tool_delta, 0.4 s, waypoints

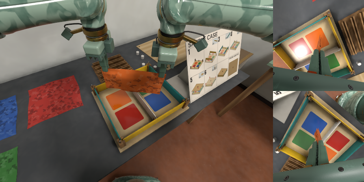R 92 297 315, 0 100 1, -17 1 -99, 2. L -120 298 348, 0 100 -1, 17 1 99, 2. Base. Head 0 52. Camera 517, 0 79 62, 100 0 0

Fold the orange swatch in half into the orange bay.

R505520501500500527499 L487531502500500527499 B500500500
